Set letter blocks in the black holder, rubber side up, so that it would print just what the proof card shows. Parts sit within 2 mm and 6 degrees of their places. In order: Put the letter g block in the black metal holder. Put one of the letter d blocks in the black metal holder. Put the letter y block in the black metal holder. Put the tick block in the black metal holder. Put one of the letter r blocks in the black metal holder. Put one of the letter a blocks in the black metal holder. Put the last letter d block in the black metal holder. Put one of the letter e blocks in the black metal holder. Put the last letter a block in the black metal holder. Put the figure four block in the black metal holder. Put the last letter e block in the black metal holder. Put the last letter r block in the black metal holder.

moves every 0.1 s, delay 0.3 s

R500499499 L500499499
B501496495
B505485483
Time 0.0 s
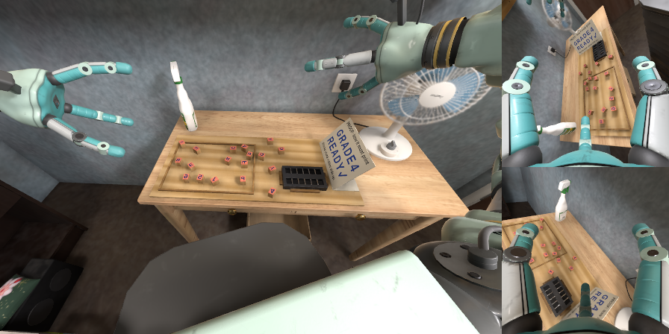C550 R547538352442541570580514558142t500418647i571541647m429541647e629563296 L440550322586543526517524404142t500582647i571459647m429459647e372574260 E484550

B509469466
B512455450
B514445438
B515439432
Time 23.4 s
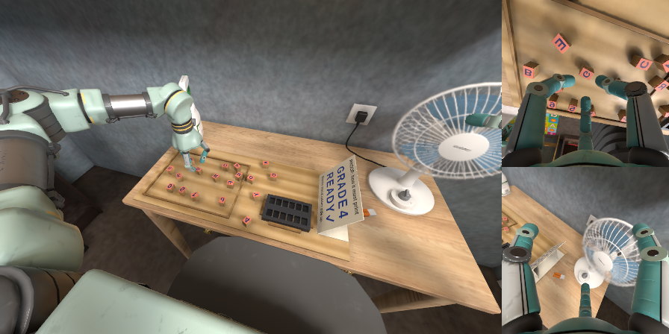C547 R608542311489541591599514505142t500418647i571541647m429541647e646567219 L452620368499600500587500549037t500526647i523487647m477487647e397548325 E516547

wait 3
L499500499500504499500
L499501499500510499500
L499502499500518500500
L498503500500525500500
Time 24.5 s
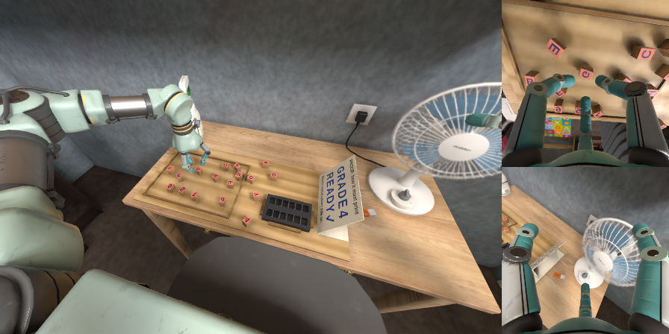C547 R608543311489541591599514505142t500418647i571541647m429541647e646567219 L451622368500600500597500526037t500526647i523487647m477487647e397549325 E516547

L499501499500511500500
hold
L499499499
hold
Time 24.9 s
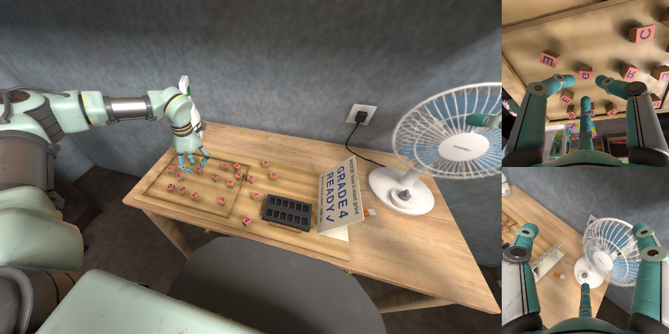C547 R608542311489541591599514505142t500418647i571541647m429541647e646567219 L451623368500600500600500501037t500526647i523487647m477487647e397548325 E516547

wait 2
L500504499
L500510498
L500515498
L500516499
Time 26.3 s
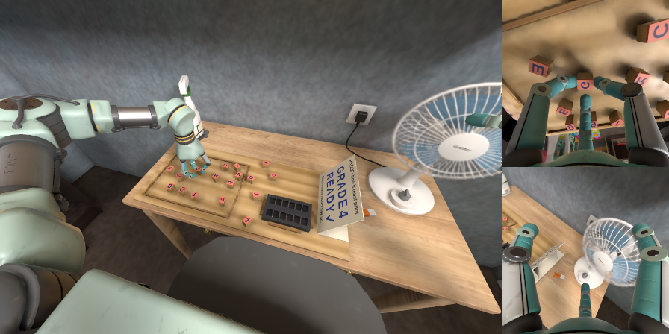C547 R608542311489541591599514505142t500418647i571541647m429541647e646567219 L451631368500600500600500500027t500522647i519489647m482490647e398552325 E516547

L507479496500496500500m502501499
L517473492500492500500
L530472487500485500500i497505498
L541478482500479500500
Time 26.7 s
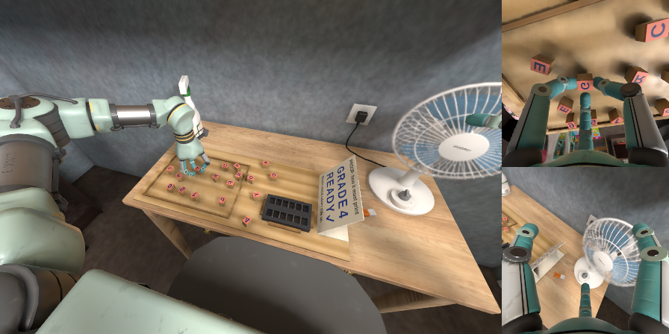C547 R608542311489541591599514505142t500418647i571541647m429541647e646567219 L451628367500600500600500501022t500520647i517488647m486492645e398551325 E516547

L554484476500472500500
L563489472500466500500
L570491469500463500500
L571492469500462500500
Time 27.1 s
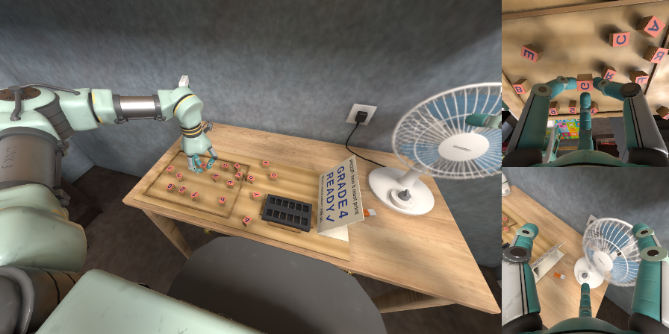C547 R608543311489541591599514505142t500418647i571541647m429541647e647567219 L464620362500600500597500523022t500520646i517488647m486492645e403548329 E516547

L571493468500462500500e559504524
L571494469500462499500e561505521
L571495468500461499500
L571496468500461499500
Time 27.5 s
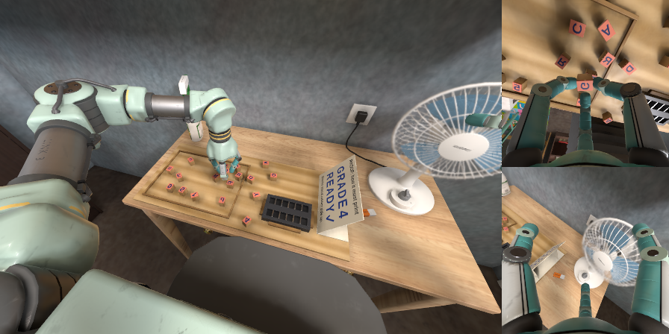C547 R608543311489541591599514505142t500418647i571541647m429541647e646567219 L488617352499600500579500561022t500520646i517488647m486492645e420549337 E516547

L571497468500461500500
L571499469500462500500
L571500469500462500500i498506498
L570501469500462499500
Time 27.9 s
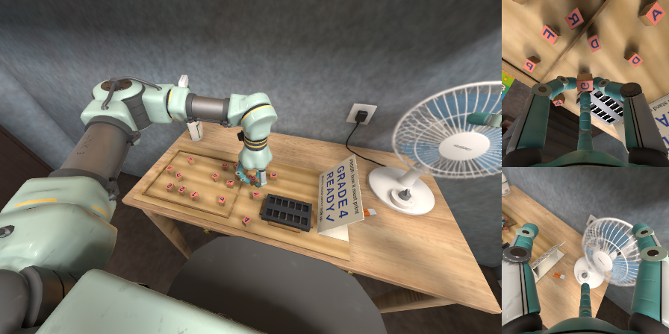C547 R608542311489541591599514505142t500418647i571541647m429541647e646567219 L512616341499600500544500590022t500520646i517488647m486492645e442551342 E516547

L563502472500466499500
L554503475500470499500
L540505481500477499500
L529508486500483499500
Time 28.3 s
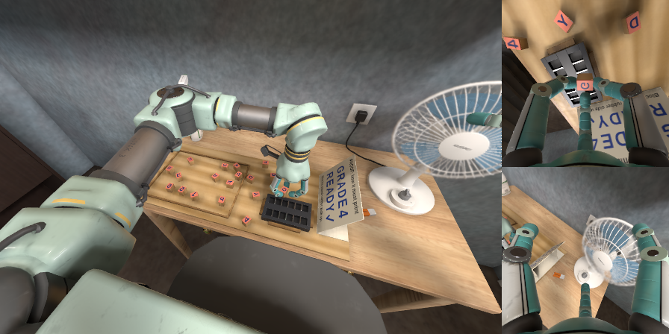C547 R608542311489541591599514505142t500418647i571541647m429541647e646567219 L536617331499600500502500600022t500520646i519489647m486492645e467556341 E516547

L516513492
L507515496500496500500
L501514499
L499511500
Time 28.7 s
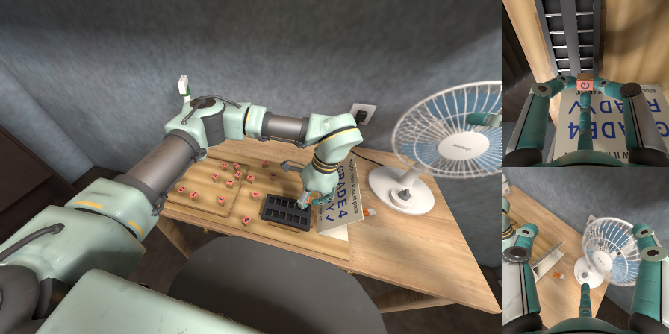C547 R607542311489541591599514505142t500418647i571541647m429541647e646567219 L548619326500600500479500598022t500520646i519489647m486492645e479560339 E516547

L499506500501500499500
hold
hold
L498499499500500500500
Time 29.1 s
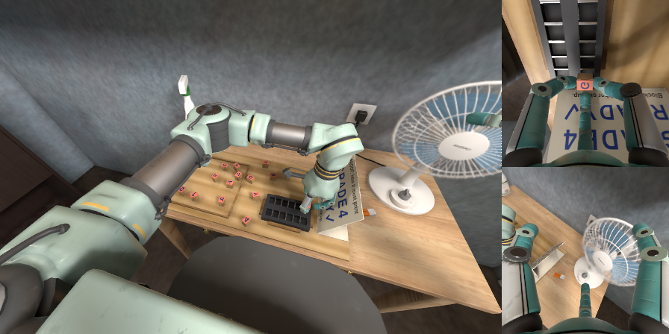C547 R607542311489541591599514505142t500418647i571541647m429541647e646567219 L549624326499600500478500598022t500520646i519489647m486492645e479563338 E516547

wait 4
L498498500
hold
hold
hold
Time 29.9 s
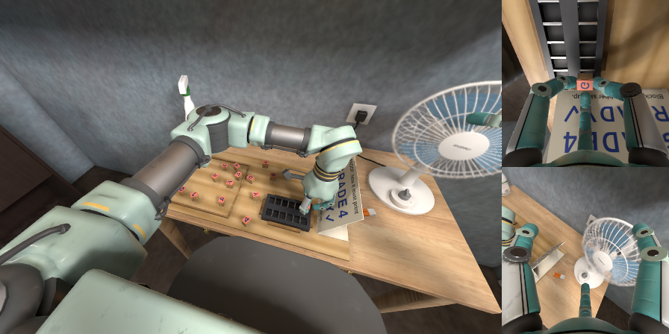C547 R608542311489541591599514505142t500418647i571541647m429541647e646567219 L548624326500600500478500597022t500520646i519489647m486492645e479563338 E516547

L499499500500499500500i496504498
L499499502500498500500
hold
L499500502500498499500
L499502501
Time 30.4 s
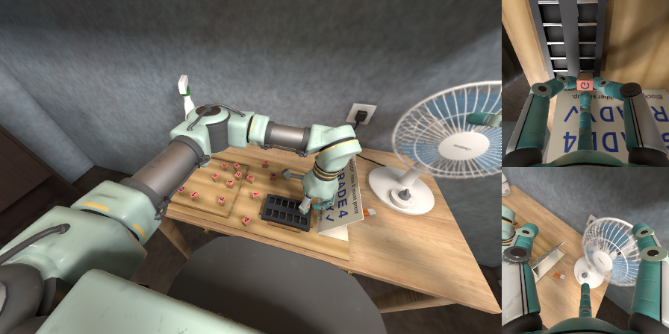C547 R608542311489541591599514505142t500418647i571541647m429541647e646567219 L548624326500600500477500597022t500520646i519489647m486492645e479563338 E516547

L499503501
L499504500
L499504500
hold
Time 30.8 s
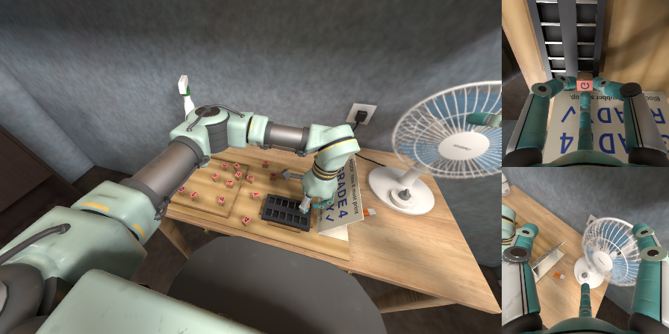C547 R607542311489541591599514505142t500418647i571541647m429541647e646567219 L548625327500600500475500597022t500520646i518489647m486492645e478564338 E516547

L499501499
L499499499500500500500
hold
hold
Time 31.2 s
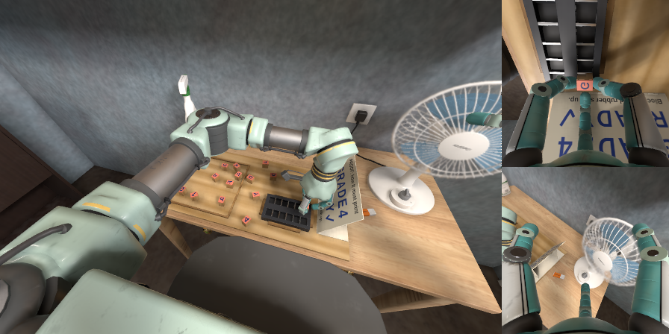C547 R608542311489541591599514505142t500418647i571541647m429541647e646567219 L548627327500600500475500597022t500520646i518489647m486492645e478565338 E516547

L499501499
L499503499t500497499i497504499
Lt500499500i499501500
Lt500501500i501500500m499500500
Lt500502500i502499500m498499500
Lt500504499i503498499m496498500
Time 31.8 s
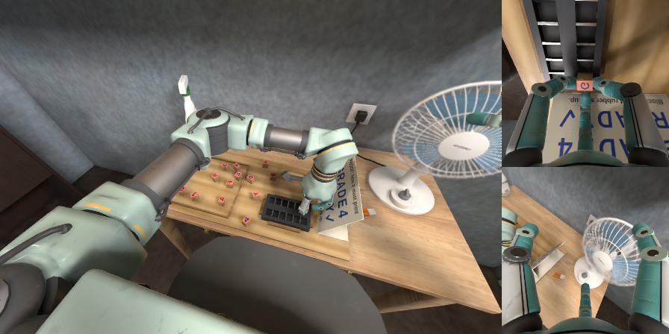C547 R608542311489541591599514505142t500418647i571541647m429541647e646567219 L548627327500600500475500597022t500520646i519489647m486492645e479565338 E516547

hold
Lt500502500i501499500m497498501
Lm496498501
Li500501500m496498501
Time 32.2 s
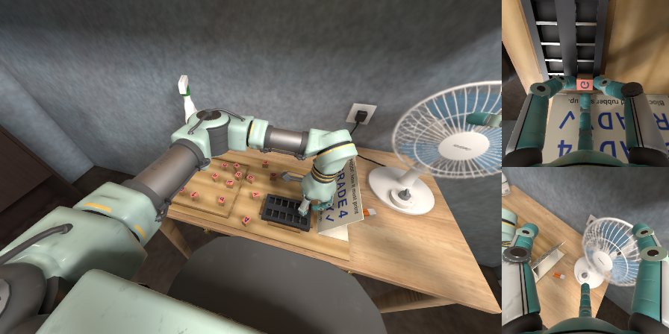C547 R607542311489541591599514505142t500418647i571541647m429541647e646567219 L548628327500600500475500597028t500523646i521487647m484491645e479565338 E516547

Lm497498501
hold
L499495500t500501500m499499501
L498490501500499500500
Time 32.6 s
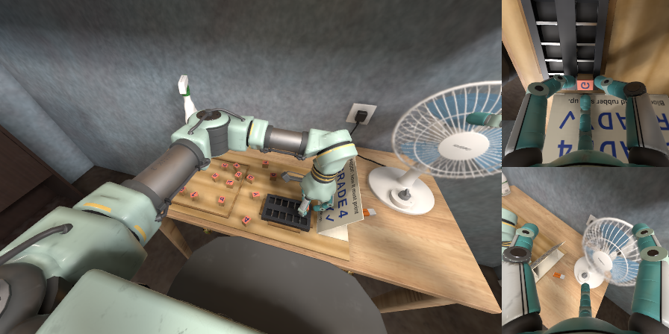C547 R608542311489541591599514505142t500418647i571541647m429541647e646567219 L548628327500600500475500597032t500524646i522487647m480489646e479565338 E516547

L493483507500496500500
L486480515500491500500
L477481526500485500500
L469484536500480500500t500501500i501499500m498499500
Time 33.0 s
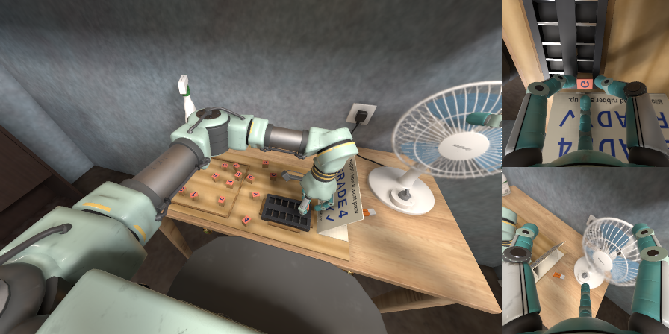C547 R608542311489541591599514505142t500418647i571541647m429541647e646567219 L548625328500600500474500597034t500525646i522488647m479488647e478564338 E516547

L461489548500474500500
L455493556500469500500
L455498556500469501500
L460502549500472501500
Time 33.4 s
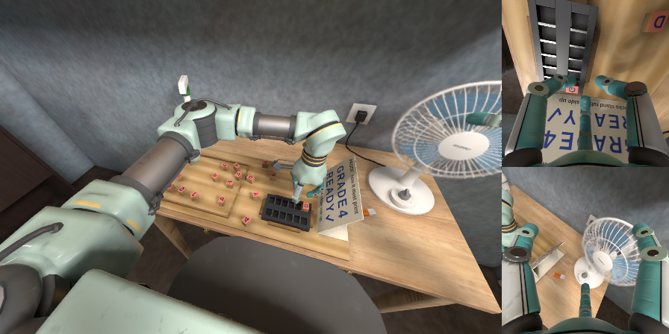C547 R607542311489541591599514505142t500418647i571541647m429541647e646567219 L539620339500600500454500589036t500526646i522487647m478487647e468561341 E516547

L469506537500479501500e480509501
L477509527501484500500
L486508516501491500500
hold
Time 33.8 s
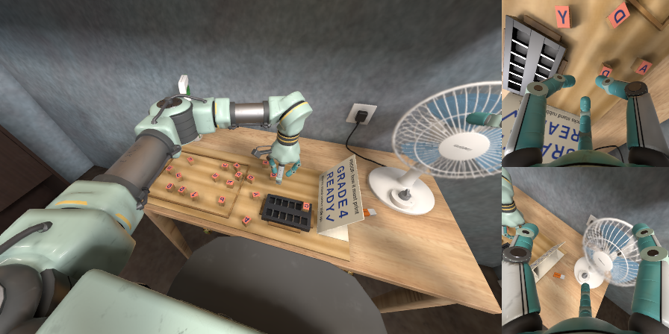C547 R608542311489541591599514505142t500418647i571541647m429541647e646567219 L526620356500600499427500569037t500526646i523487647m477487647e457561342 E516547

L497500501500499500500
hold
hold
L501504498
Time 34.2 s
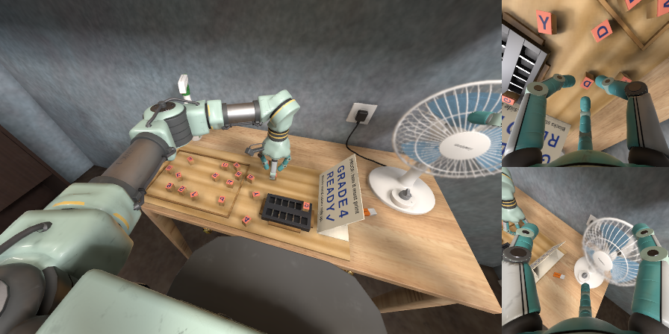C547 R608537307489541591599514506142t500418647i571541647m429541647e647562216 L523617356500600500422500562037t500526646i523487647m477487647e455558338 E516547

L502510497
L503516497500499500500
L501517497
L500514498
L499510499t500496500i497502500m504502500
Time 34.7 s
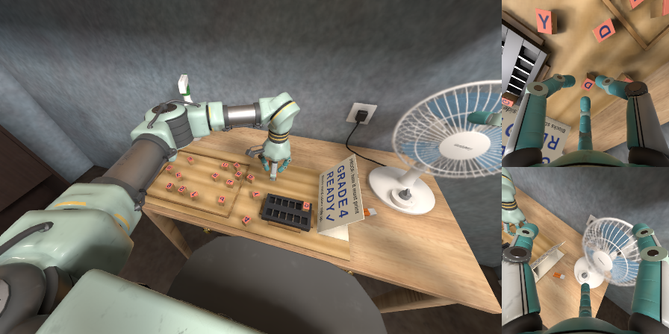C547 R608537307489541591599514506142t500418647i571541647m429541647e647562216 L523620356500600499422500562037t500526646i523487647m477487647e455560338 E516547

L499505499t500495500i496503500m505503500
hold
Lt500495500i496502500m505503500
Lt500498499i497501499m503502498
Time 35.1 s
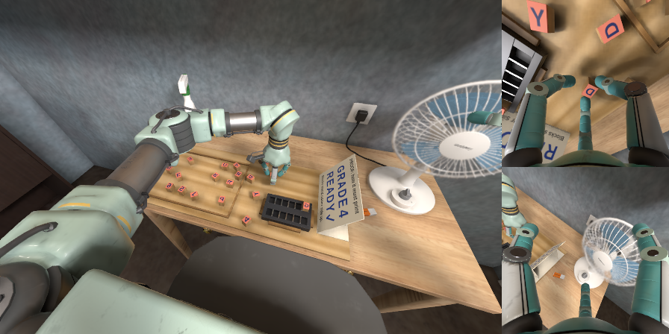C547 R608537307489541591599514506142t500418647i571541647m429541647e647562216 L523625356499600499421500561032t500523646i521488647m479488647e456563337 E516547

Lt500497499i497502499m504503498
L499498499t500496498i496502498m505504497
L499494500
L499488499500501499500m504504499
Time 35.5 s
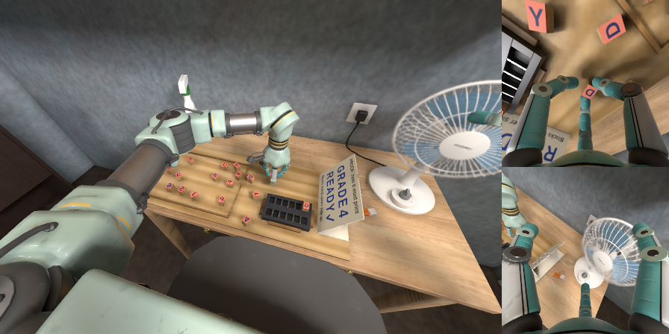C547 R608537307489541591599514506142t500418647i571541647m429541647e647562216 L524625355499600500421500562025t500521646i517490646m482489646e456563337 E516547

L499479495501506499500
L499473489501514500500
L500474481501524500500
L500480474500533500500
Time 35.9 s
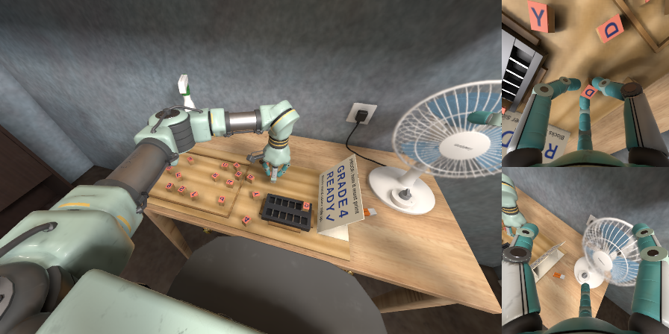C547 R608537307489541591599514506142t500418647i571541647m429541647e647562216 L524622355500600500422500563023t500521646i514492645m483489647e455562337 E516547

L501486466499543500500
L500490461499551500500
L501492457500556501500
L501493456500558500500m503505498
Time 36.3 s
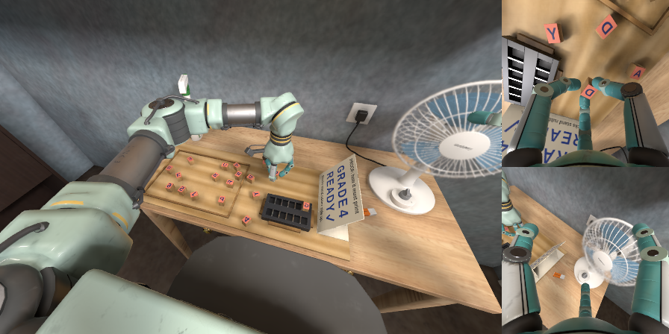C547 R608537307489541591599514506142t500418647i571541647m429541647e647562216 L524615348500600500448500585022t500521646i514492645m483489647e454555338 E516547

L501495455500558500500
L500496456499557500500
L500498460499551500500
L500499466500544500500
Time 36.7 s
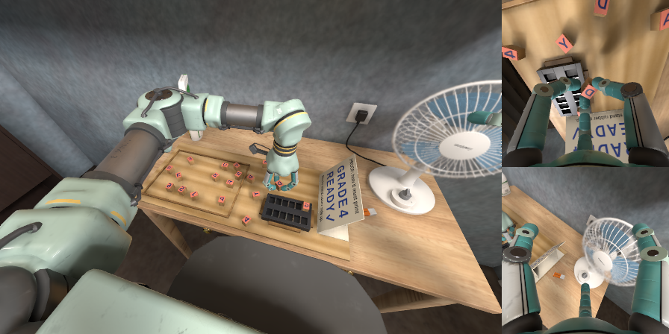C547 R608537307489541591599514506142t500418647i571541647m429541647e647562216 L525613333500600501512499599022t500521646i514492645m483489647e455550338 E516547

L500502474500534500500
L500505480500526500500
L499509488499515500500
L499513494
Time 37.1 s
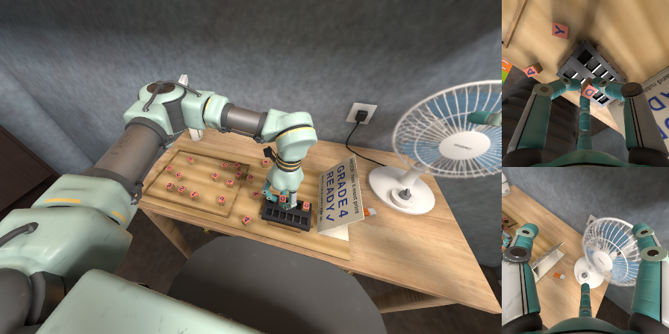C547 R608537307489541591599514506142t500418647i571541647m429541647e647562216 L525613321500600501563500578022t500521646i514492645m483489647e458547338 E516547

L499514498
L499512500
L499506500
hold
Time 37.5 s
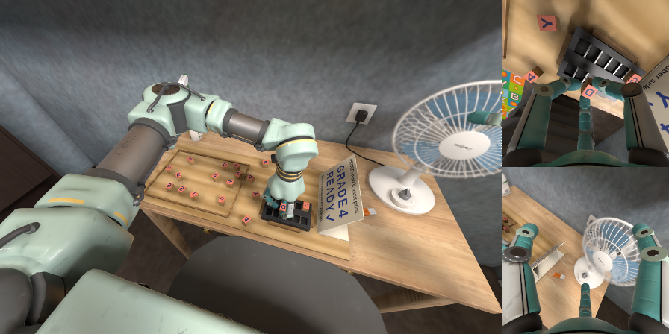C547 R608537308489541591599514506142t500418647i571541647m429541647e647562216 L525617318500600500573500569022t500521646i514492645m483489647e459549338 E516547

hold
L499499499
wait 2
L500500498499499500500
L500501497497499499500
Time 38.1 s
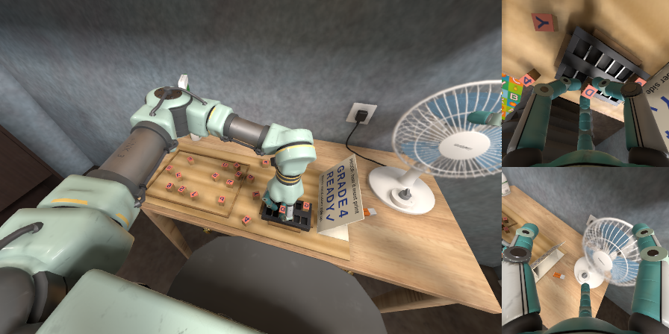C547 R608537307489541591599514506142t500418647i571541647m429541647e647562216 L525619318500600500572500569022t500521646i514492645m483489647e459550338 E516547

L501502497496498499500
L501503497496498499500
L500503498497499500500
L499503498
L499503499
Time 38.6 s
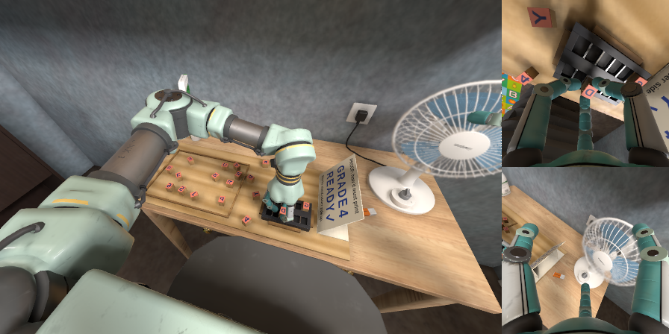C547 R608537307489541591599514506142t500418647i571541647m429541647e647562216 L526620317500600496571502570022t500521646i514492645m483489647e458552338 E516547

L499504499
L499504499
hold
hold
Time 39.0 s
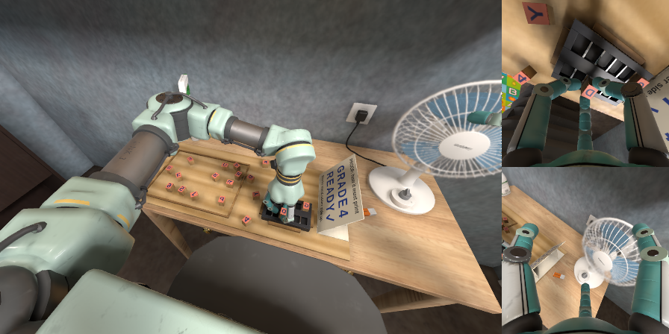C547 R608537307489541591599514506142t500418647i571541647m429541647e647562216 L526621317500600495571503570022t500521646i514492645m483489646e458553338 E516547

hold
L498499498
L498497498
L498496499504498499500
L498496499507497497500
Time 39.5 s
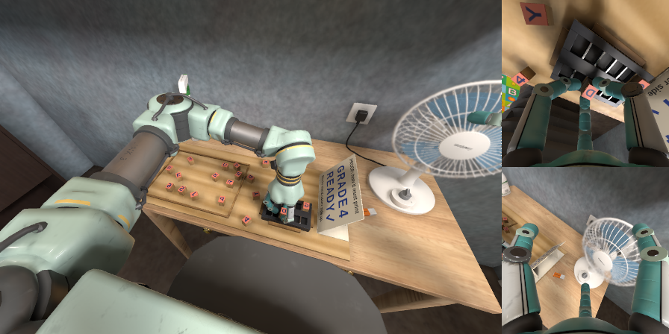C547 R608537307489541591599514506142t500418647i571541647m429541647e647562216 L526621317500600495571503570022t500521646i514492645m483489646e458553338 E516547

L498497500507497497500
hold
hold
hold
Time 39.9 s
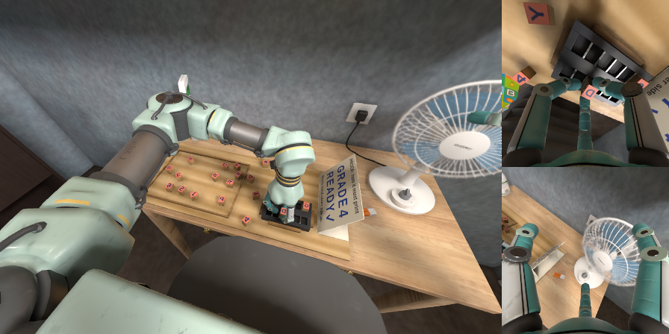C547 R608537307489541591599514506142t500418647i571541647m429541647e647562216 L526621317502600499570499572023t500521646i514492645m483489647e458553338 E516547

L499498499503500500500
L499498498505501500500
L499499498
L499501499
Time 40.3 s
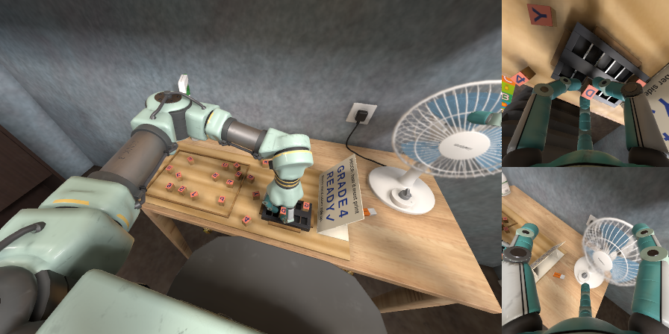C547 R608537308489541591599514506142t500418647i571541647m429541647e647562216 L526621318503600501569497572022t500521646i514492645m483489647e458552338 E516547

L499503499
L499504499
L499503500
hold
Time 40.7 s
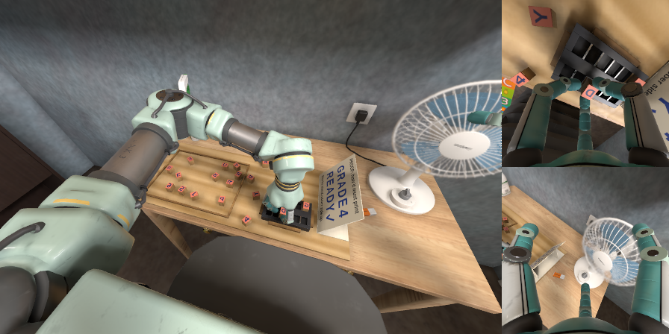C547 R608537307489541591599514506142t500418647i571541647m429541647e647562216 L526621317503600506570494572022t500521646i514492645m483489647e459552338 E516547

hold
hold
L498502499
L499504499t500497499m502504499
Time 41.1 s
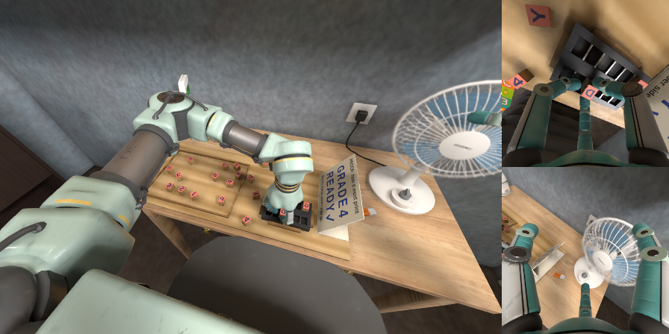C547 R608537307489541591599514506142t500418647i571541647m429541647e647562216 L526622318503600506570494572022t500521646i514492645m483489647e459553338 E516547

Lt500499500m501501500
Lt500501500i501500500m499500500
Lt500502500i502499500m498499500
Lt500503499i503498500m496498500
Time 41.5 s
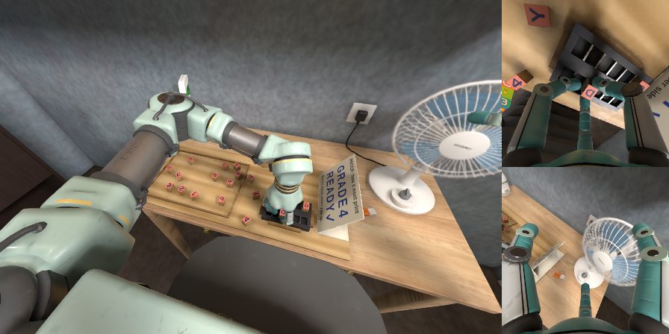C547 R608537307489541591599514506142t500418647i571541647m429541647e647562216 L526623318503600506570494572023t500521646i514492645m483489647e459553338 E516547

hold
Lt500501500
hold
Lm496498502
